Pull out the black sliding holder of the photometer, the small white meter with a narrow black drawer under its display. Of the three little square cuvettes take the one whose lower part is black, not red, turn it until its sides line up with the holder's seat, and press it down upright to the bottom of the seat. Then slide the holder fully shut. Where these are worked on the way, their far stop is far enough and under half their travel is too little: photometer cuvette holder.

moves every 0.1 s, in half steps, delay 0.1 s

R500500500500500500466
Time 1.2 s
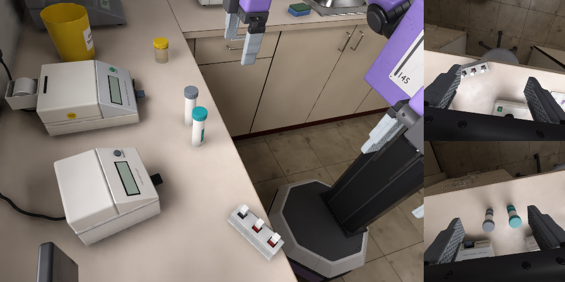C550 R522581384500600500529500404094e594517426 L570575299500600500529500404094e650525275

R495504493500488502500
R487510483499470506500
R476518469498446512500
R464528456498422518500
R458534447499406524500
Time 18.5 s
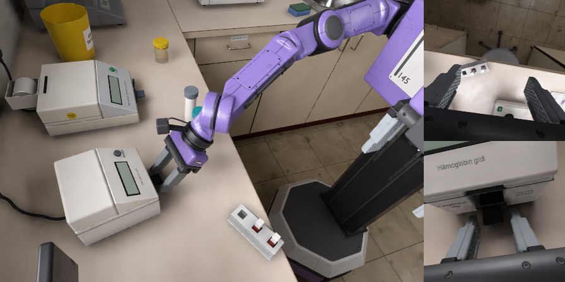C550 R480638332444577470453500588046e572578403 L570575299500600500529500404094e650525275

R502494500
R507472504
R511446506500500500518
R516428509
R518420512
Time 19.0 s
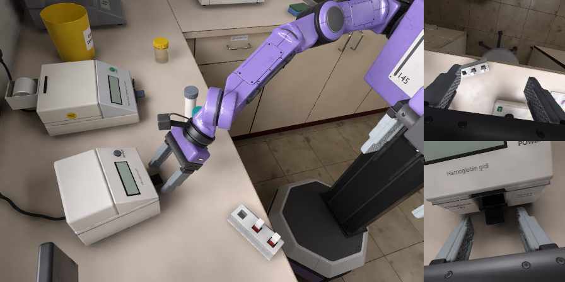C550 R481634332443576469453500588064e571573405 L570575299500600500529500404094e650525275

R515420509
R507422505
R504428503
R500438500
R500458500
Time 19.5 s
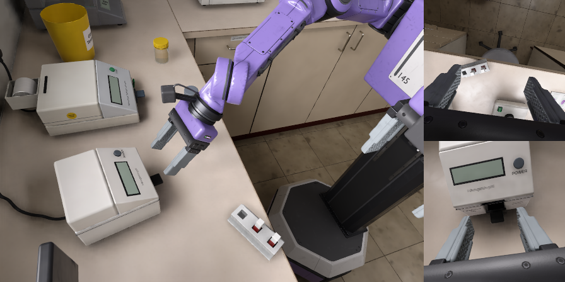C550 R483618334443576469453500588064e571559410 L570575299500600500529500404094e650525275

R500478500
hold
hold
hold
hold
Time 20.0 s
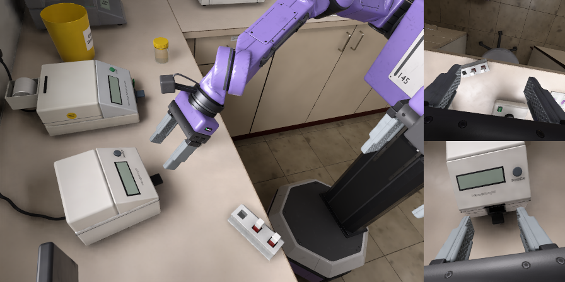C550 R483614334443577469453500588064e571557410 L570575299500600500529500404094e650525275

hold
hold
hold
hold
hold
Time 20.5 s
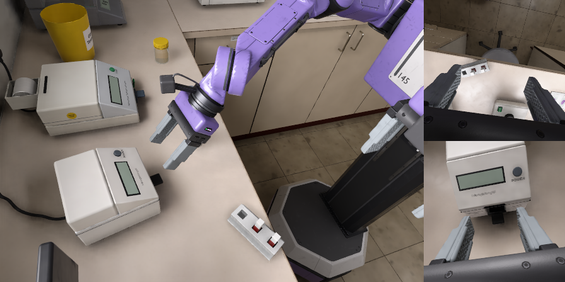C550 R483614334443577469453500588064e571557410 L570575299500600500529500404094e650525275

done
